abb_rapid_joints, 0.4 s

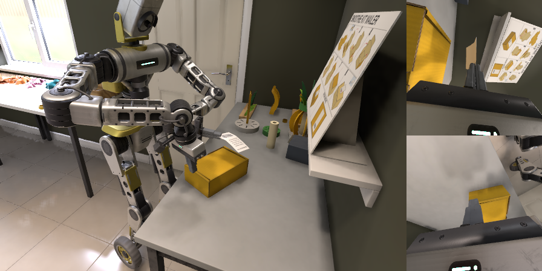R joints 83 47 -90 94 91 -75 -31, 486 -188 962, 5 20 -98, -97 23 0, 0. L joints 56 7 -103 101 -30 -115 9, 457 13 988, 96 26 -5, 5 0 100, 0. Torso joints 467. Base. Camera 855 -672 1407, -50 73 -47, 82 57 2
T_ROB_R: MoveAbsJ [83.0,46.9,-90.4,93.7,91.1,-74.5,-31.0], vmax, fine, tool0;
T_ROB_R: g_MoveTo 0.0;
T_ROB_L: MoveAbsJ [55.6,7.2,-102.5,101.3,-30.4,-115.2,8.8], vmax, fine, tool0;
T_ROB_L: g_MoveTo 0.0;
Set_torso [467.2];
Set_base [0.0,0.0,0.0];

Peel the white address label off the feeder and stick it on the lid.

T_ROB_R: MoveAbsJ [82.9,46.9,-90.4,93.7,91.1,-74.5,-31.0], vmax, fine, tool0;
T_ROB_R: g_MoveTo 0.2;
T_ROB_L: MoveAbsJ [39.3,-3.3,-97.6,87.9,-47.1,-108.3,4.0], vmax, fine, tool0;
